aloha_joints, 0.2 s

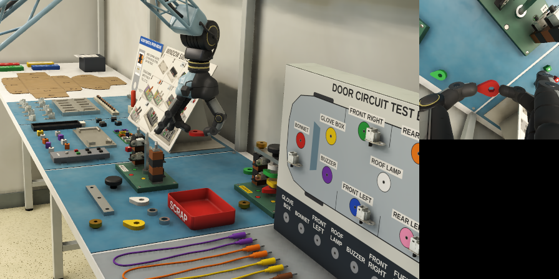R joints 6 46 25 81 -21 57 -100, 828 128 99, 0 1 -100, -55 83 1, 41, tips 0 -35 159, 30 106 172, 0 29 160, -30 98 175. Torso joints 449. Base. Camera -37 -1268 564, 52 80 -28, 84 -54 4
[0.112, 0.798, 0.443, 1.418, -0.363, 1.003, -1.750, 0.27, 0.000, -0.035, 0.159, 0.030, 0.106, 0.172, 0.000, 0.029, 0.160, -0.030, 0.098, 0.175, 0.449, 0.000, 0.000, 0.000]

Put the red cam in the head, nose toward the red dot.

[0.065, 0.693, 0.360, 1.538, -0.274, 0.958, -1.382, 0.17, 0.000, -0.020, 0.152, 0.030, 0.108, 0.170, 0.000, 0.007, 0.149, -0.030, 0.097, 0.176, 0.449, 0.000, 0.000, 0.000]
